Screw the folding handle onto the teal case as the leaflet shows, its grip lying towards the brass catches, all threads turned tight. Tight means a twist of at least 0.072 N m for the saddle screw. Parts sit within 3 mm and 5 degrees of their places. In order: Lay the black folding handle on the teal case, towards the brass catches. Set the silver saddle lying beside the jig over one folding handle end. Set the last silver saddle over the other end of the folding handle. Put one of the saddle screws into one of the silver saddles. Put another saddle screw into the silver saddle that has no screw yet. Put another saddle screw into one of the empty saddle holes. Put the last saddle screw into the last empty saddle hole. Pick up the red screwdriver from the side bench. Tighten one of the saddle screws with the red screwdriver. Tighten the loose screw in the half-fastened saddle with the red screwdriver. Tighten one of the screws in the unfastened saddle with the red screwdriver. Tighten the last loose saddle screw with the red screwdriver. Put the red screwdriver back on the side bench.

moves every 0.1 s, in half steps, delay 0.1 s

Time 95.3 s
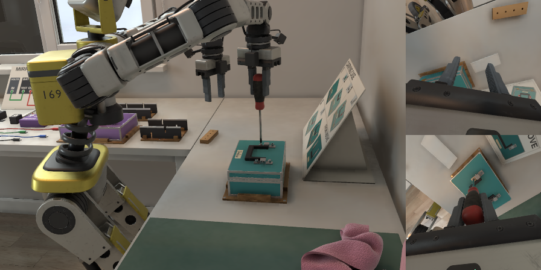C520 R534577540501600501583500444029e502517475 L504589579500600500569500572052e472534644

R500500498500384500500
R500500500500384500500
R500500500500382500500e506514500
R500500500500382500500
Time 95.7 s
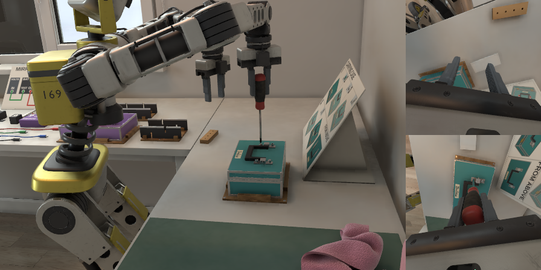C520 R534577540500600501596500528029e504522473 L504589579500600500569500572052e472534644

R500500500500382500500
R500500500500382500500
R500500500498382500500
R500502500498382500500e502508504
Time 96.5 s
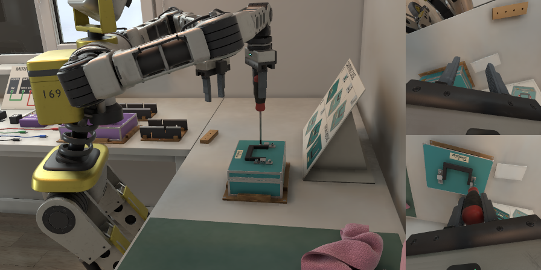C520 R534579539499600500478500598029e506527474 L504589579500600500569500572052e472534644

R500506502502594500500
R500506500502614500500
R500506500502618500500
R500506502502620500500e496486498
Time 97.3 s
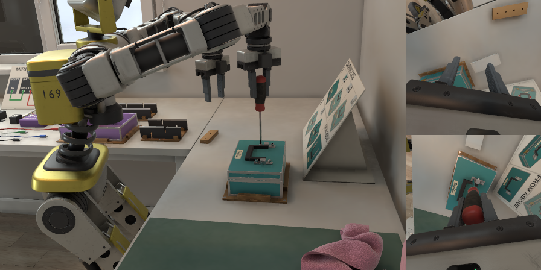C520 R534579539500600501597500525029e505523473 L503589579500600500569500572052e472534644

R500506502502620500500
R500506502500620500500
R500506502500620500500
R500506502500620500500
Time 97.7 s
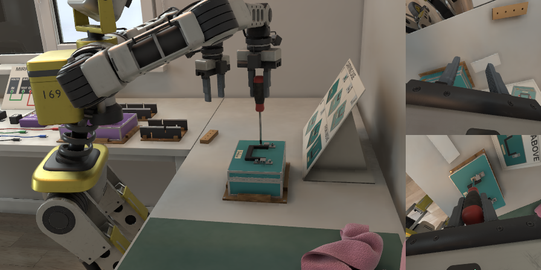C520 R534579539500600500581500442029e503519474 L503589579500600500569500572052e472534644

R500506502502620500500e490478506
R500506502502620500500
R500506502500622498500
R500506502500622500500
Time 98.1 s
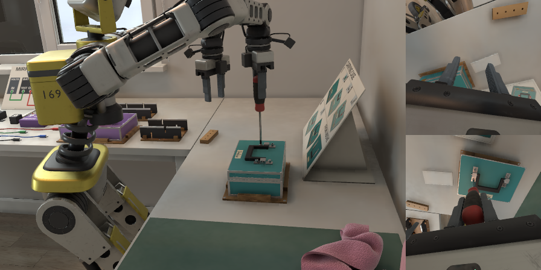C520 R534579539501600500507500400029e501515476 L503589579500600500569500572052e472534644

R500506500502620500500
R500506500502620500500
R500506502500620500500
R500506502500620500500e484476518
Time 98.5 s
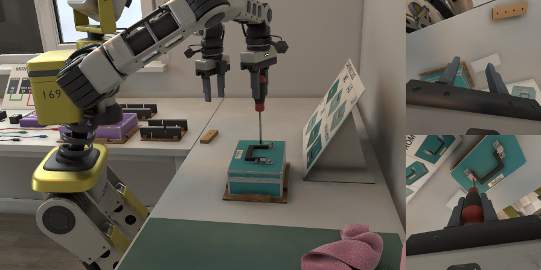C520 R534579539500600499427500432029e499511478 L503589579500600500569500572052e472534644

R500506500502612500500
R500506500502572498500
R500506502500528500500
hold
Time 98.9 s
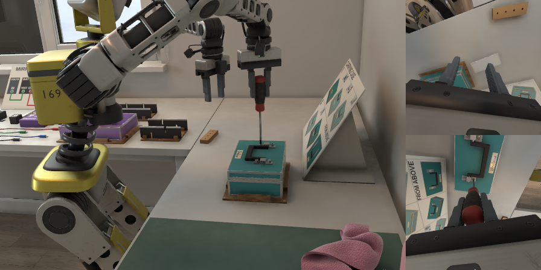C520 R534579539500600499401500488029e496506481 L503589579500600500569500572052e472534644

hold
R500498500502452500500
R500492500502404500500
R500490502502386500500
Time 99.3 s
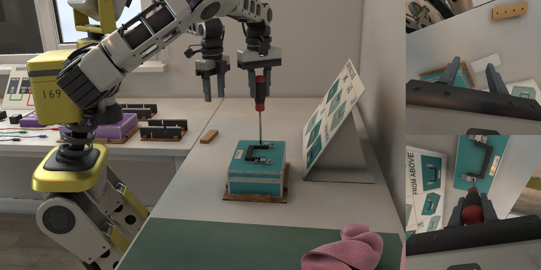C520 R534579539500600499406500465029e497507481 L504589579500600500569500572052e472534644

R500494502502384500500
R500500500500382500500
R500500500500382500500
R498500500500382500500
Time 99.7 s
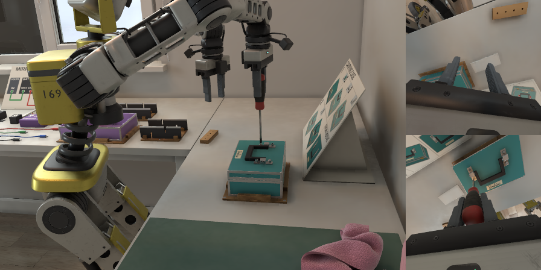C520 R534578540501600500466500406029e500512477 L504589579500600500569500572052e472534644

R500500500500382500500
R500500498500382500500e506512494
R500500500500382500500
R498500500500382500500
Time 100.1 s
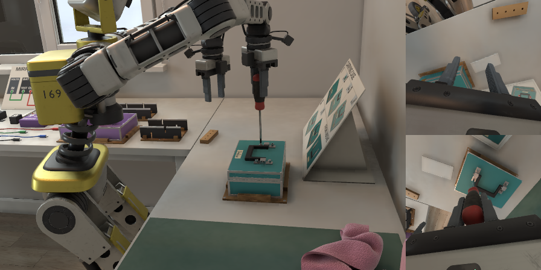C520 R534578540501600501551500414029e502516475 L504589579500600500569500572052e472534644

R500500500500382500500
R500500498500384500500
R500500500500384500500
R500500500500382500500
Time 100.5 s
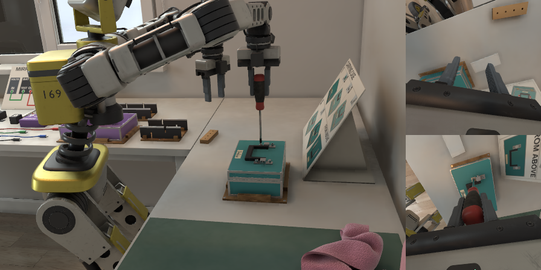C520 R534578539500600501599500484029e503520474 L504589579500600500569500572052e472534644

R500500500500382500500
R500500498500382500500
R500500500500382500500
R500498500500382500500e502508502
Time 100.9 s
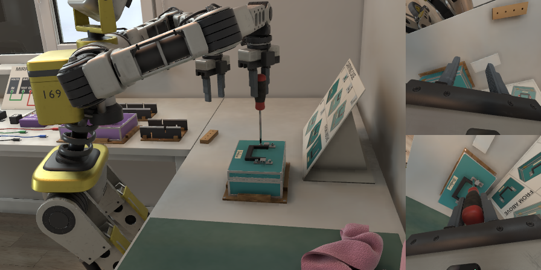C520 R534578539500600501575500566029e505524473 L504589579500600500569500572052e472534644

R500500500500382500500
R500502500500382500500
R502506500500390500500
R502508500500430500500
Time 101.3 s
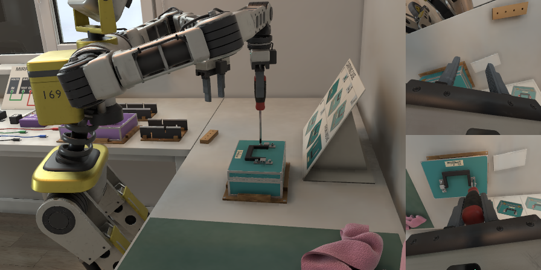C520 R534578539499600500498499600029e506527473 L504589579500600500569500572052e472534644

R500510500498482500500
R498508502500546500500
R498506502500594500500
R500506500502614500500e498488496
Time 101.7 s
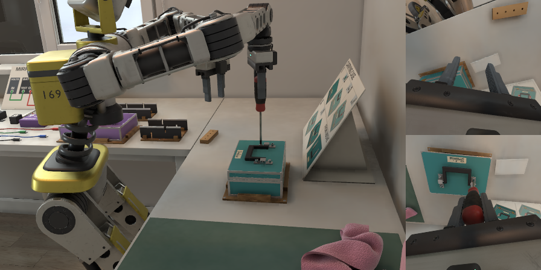C520 R534579539499600500501500600029e506528474 L503589579500600500569500572052e472534644

R498506500502618500500
R498506502502620500500
R500506502500620500500
R500506502502620500500
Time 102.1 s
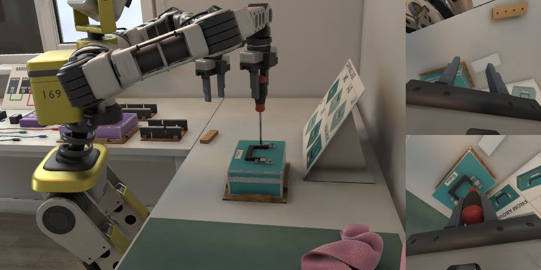C520 R534579539500600500577500564029e505525473 L503589579500600500569500572052e472534644

R500506502502620500500e494482498
R500506502502620500500
R500506502500620500500
R500506502500620500500
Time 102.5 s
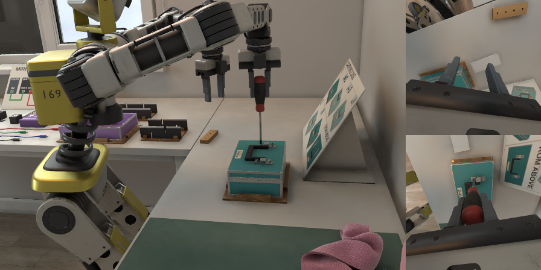C520 R534579539500600500598500482029e504522474 L503589579500600500569500572052e472534644

R500506502502622500500
R500506502502622498500
R500506502500620498500e490478506
R500506502502620500500
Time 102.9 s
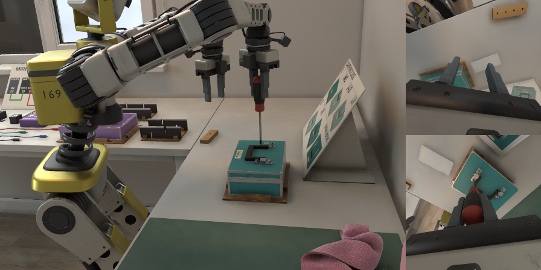C520 R534579539501600500548499412029e503518475 L503589579500600500569500572052e472534644

R500506502502620500500
R500506502502620500500
R500506502502620500500e488478512
R500506502502620500500
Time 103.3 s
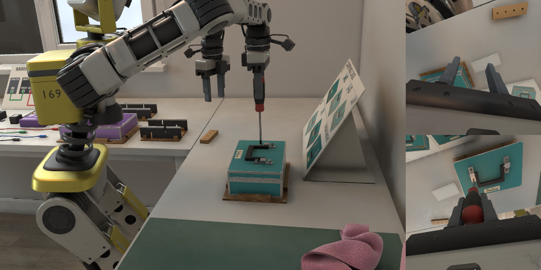C520 R534579539501600499463500407029e501514477 L503589579500600500569500572052e472534644

R500506502502620500500
R500506502502620500500
R502506500502612500500
R500506500500572500500
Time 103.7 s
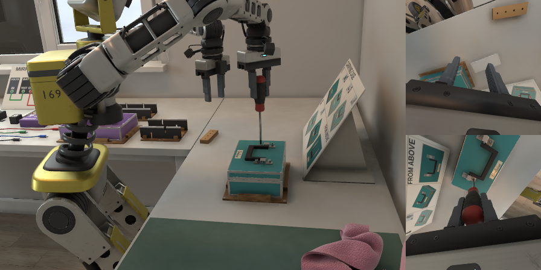C520 R534579539500600499405500468029e498509480 L503589579500600500569500572052e472534644

R500506502500528500500
hold
hold
R500498500502452500500
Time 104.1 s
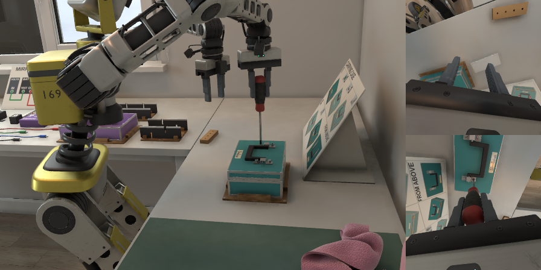C520 R534579540500600498401500489029e497508481 L503589579500600500569500572052e472534644

R500492500502404500500
R500492500502386500500
R500496500500384500500
R500498500500382500500
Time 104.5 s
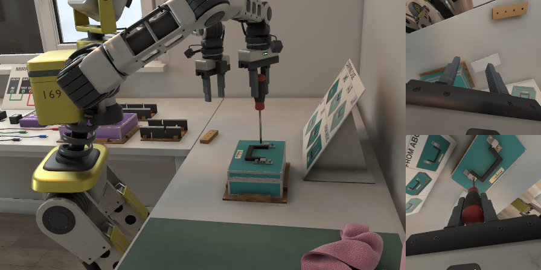C520 R534578540501600500429500429029e499510478 L504589579500600500569500572052e472534644

R500498502500382500500e510516492
R500500500500382500500
R498500500500382500500
R498500500500382500500
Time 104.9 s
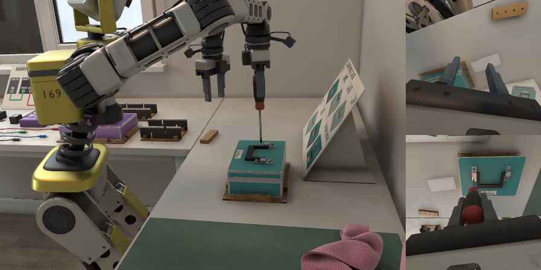C520 R534578540501600500499500400029e501514476 L504589579500600500569500572052e472534644

R500500500500382500500
R500500498500382500500
R500500498500382500500
R500500500500382500500e504512498
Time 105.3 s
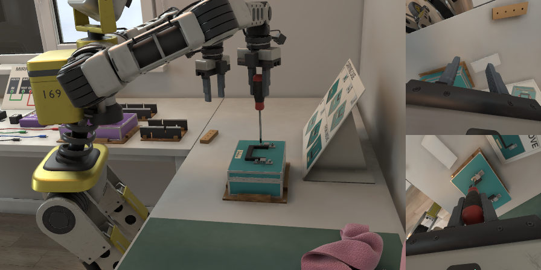C520 R534578539501600501583500444029e503519474 L504589579500600500569500572052e472534644

R500500500500382500500
R500500500498382500500
R500500500500382500500
R500500500500382500500
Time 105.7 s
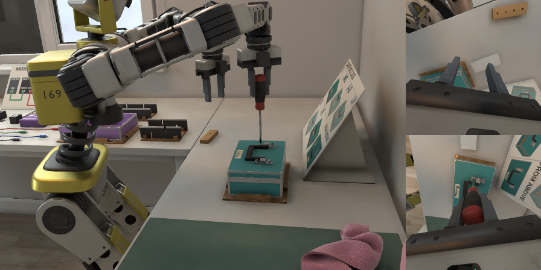C520 R534578539500600501596500528029e504522473 L504589579500600500569500572052e472534644

R500500500500384500500
R500500500500384500500
R500500500500382500500
R502502498500382500500e502508500
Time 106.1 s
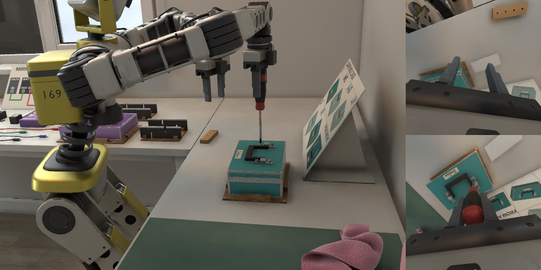C520 R534578539499600501540500592029e505526473 L504589579500600500569500572052e472534644

R502504500500390500500
R500508500500430500500
R500510502500482500500
R500508502500544500500
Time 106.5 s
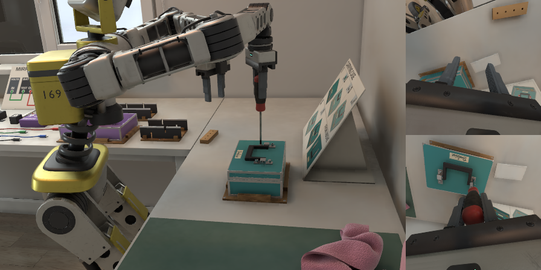C520 R534579539499600500478500598029e506528473 L504589579500600500569500572052e472534644

R498506502500592500500
R498506500500616500500
R498506500502620500500
R498506500502620500500
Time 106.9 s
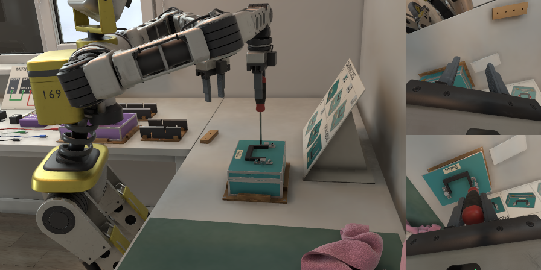C520 R534579539499600500543500590029e506527474 L503589579500600500569500572052e472534644

R500506502502620500500e496484498
R500506502502620500500
R500506502502620500500
R500506502502620500500
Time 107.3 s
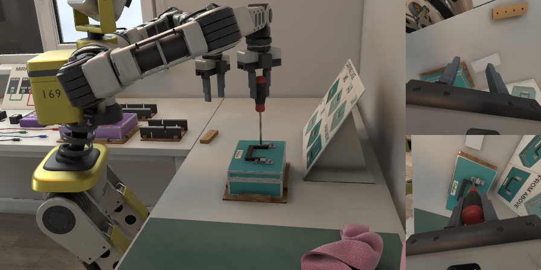C520 R534579539500600500597500525029e505524473 L503589579500600500569500572052e472534644

R500506502502620500500
R500506504502620500500e492480504
R500506504500620500500
R500506504500620500500
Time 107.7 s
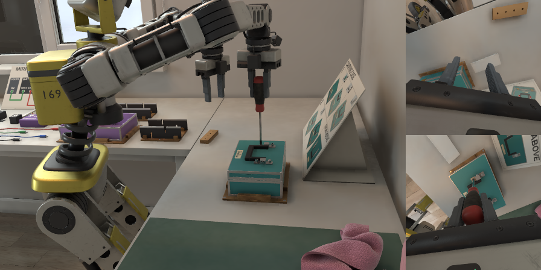C520 R534579539500600500581500441029e504520474 L503589579500600500569500572052e472534644

R500506502502620498500
R500506502502620498500
R500506502502620500500
R500506502502620500500
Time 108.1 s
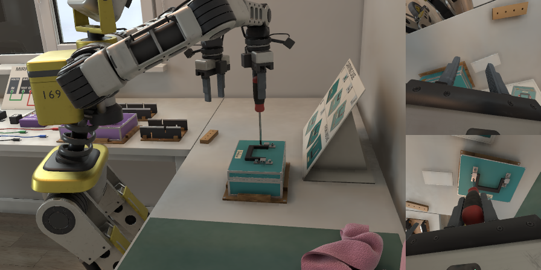C520 R534579539501600499506499400029e502517476 L503589579500600500569500572052e472534644

R500506502502620500500
R500506502502620500500e488476512
R502506502502620500500
R502506502502620500500
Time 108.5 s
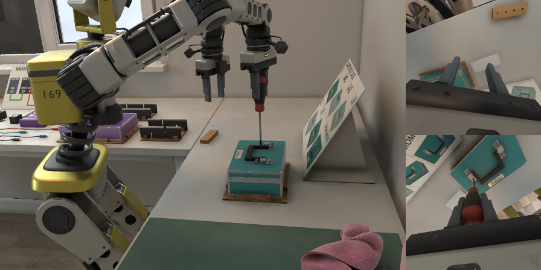C520 R534579539501600499427500431029e500512478 L503589579500600500569500572052e472534644

R500506502500612500500
R500506500500572498500
R500506500502528498500
hold
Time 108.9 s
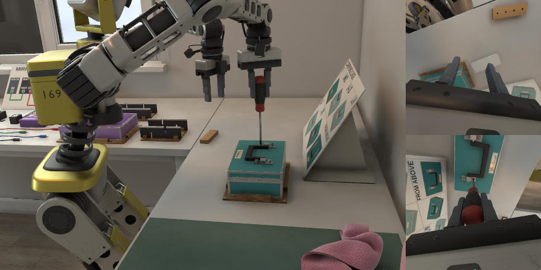C520 R534579540500600499401500488029e497508480 L503589579500600500569500572052e472534644

hold
R500498502500454500500
R500492502500404500500
R500490502500384500500
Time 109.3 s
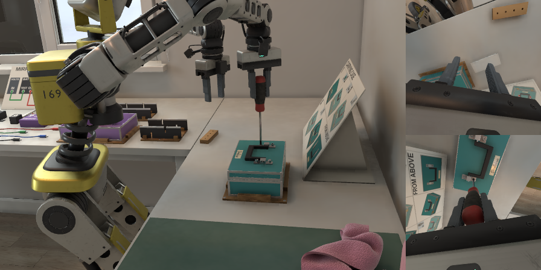C520 R534579540501600498406500466029e498509480 L504589579500600500569500572052e472534644

R500494500502382500500
R500500500500382500500
R498502500500384500500
R498500500500384500500
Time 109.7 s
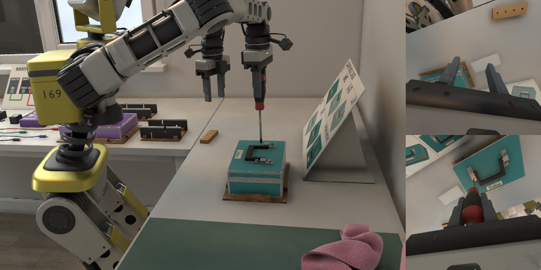C520 R534578540501600500457500410029e500513477 L504589579500600500569500572052e472534644

R500500498500382500500e508516494
R500500500500382500500 Le500494498
R500498500500382500500
R498500500498382500500
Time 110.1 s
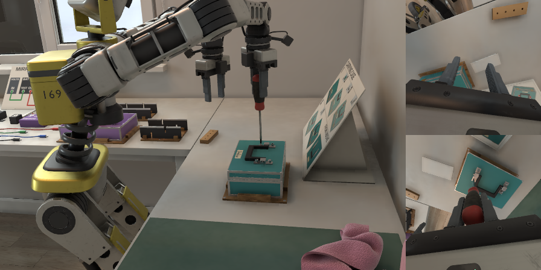C520 R534578540501600501551500414029e502517475 L504589579500600500569500572052e472534644

R500500500498382500500
R500500500500382500500
R500500498500382500500
R500500498500382500500
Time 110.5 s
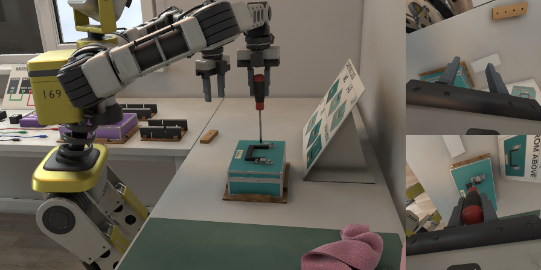C520 R534578540501600501599500484029e504521473 L504589579500600500569500572052e472533644

R500500500500382500500
R500500500500382502500
R500500500500382500500e502506502
R502500500500382500500
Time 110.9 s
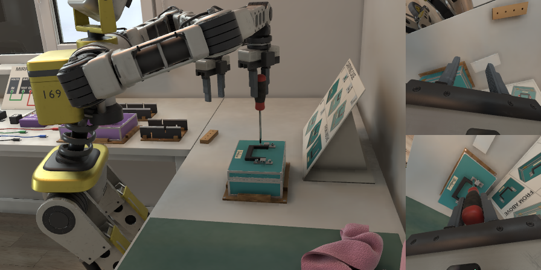C520 R534578539499600501582500558029e505525473 L504589579500600500569500572052e472533644

R502498500500382500500
R500502500500384500500
R500506500498392500500
R500510500498430500500
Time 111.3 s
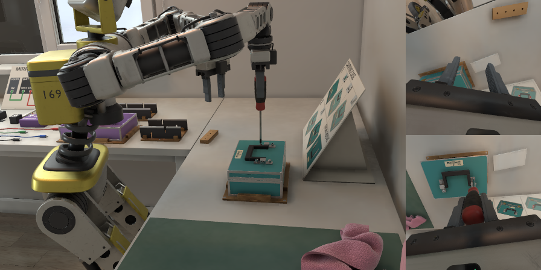C520 R534578539499600501498499600029e506528473 L504589579500600500569500572052e472533644

R500510500500482500500
R498506500502544500500
R500506500502592500500
R500506502500616500500
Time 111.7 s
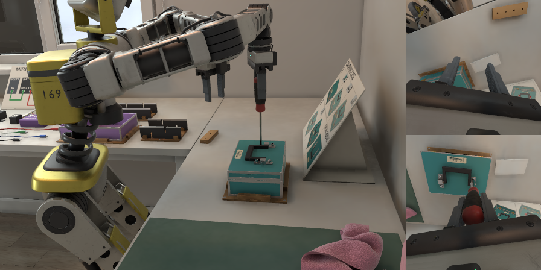C520 R534579539499600500501500600029e506529473 L503589579500600500569500572052e472533644

R500506502500620500500
R498506502502620500500e496484496
R498506500502620500500
R500506502502620500500
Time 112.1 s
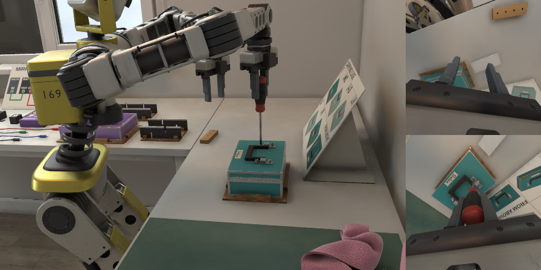C520 R534579539500600500577500564029e505526473 L503589579500600500569500572052e472533644

R500506502502620500500
R500506502502620500500
R500506502502620500500
R500506502500622500500
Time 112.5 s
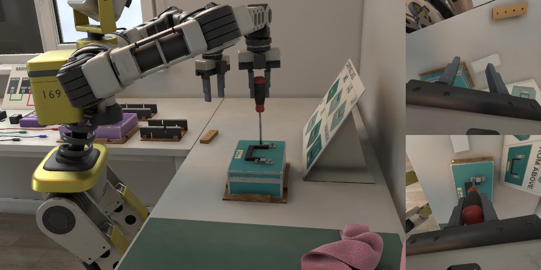C520 R534579539500600501598500482029e505523473 L503589579500600500569500572052e472533644

R500506502500622500500e492478504
R500506502502620500500
R500506502502620498500
R500506504500620500500
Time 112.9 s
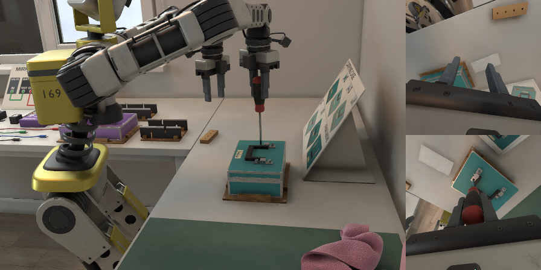C520 R534579539501600500548500412029e503519474 L503589579500600500569500572052e472533644

R500506502500620500500
R500506502502620500500
R500506502502620498500
R500506502502620500500e488478512
